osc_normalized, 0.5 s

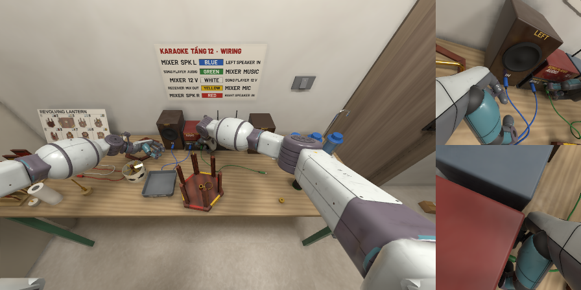R 789 108 41, 21 63 -75, 0 -77 -64, 16, tips 24 32 133, 26 83 135, 9 54 91. L 699 329 89, -21 -81 -54, -94 1 35, 15, tips 24 -33 133, 26 -83 135, 9 -55 93. Base. Head 0 45. Camera 120 0 744, 71 0 -71, 0 -100 0

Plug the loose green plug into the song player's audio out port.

[-0.159, -0.108, 0.132, -0.002, 0.006, 0.005, 0.76, -0.002, 0.006, 0.001, 0.000, 0.000, 0.000, 0.000, -0.001, 0.008, 0.000, 0.000, 0.000, 0.000, 0.000, 0.000, 0.75, 0.000, 0.000, 0.000, 0.000, 0.000, 0.000, 0.000, 0.000, 0.000, 0.000, 0.000, 0.000, 0.000, 0.000]
